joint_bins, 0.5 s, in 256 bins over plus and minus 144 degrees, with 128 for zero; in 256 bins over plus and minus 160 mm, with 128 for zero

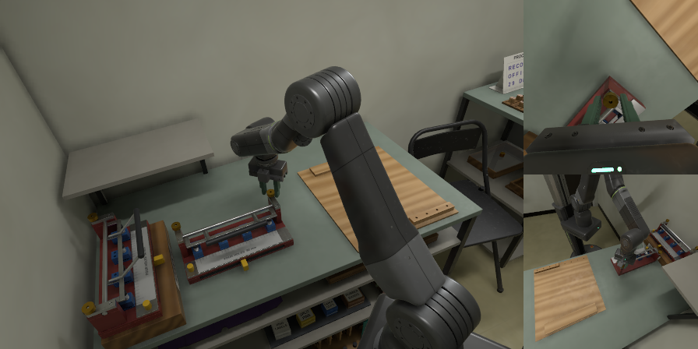R joints 20 47 73 0 60 -120, 573 -259 129, 0 0 -100, -99 -17 0, 34. Torso joints 485. Base. Camera 107 386 851, 47 -62 -63, -84 -54 -10

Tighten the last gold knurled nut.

128 128 128 128 128 107 53 128 128 128 128
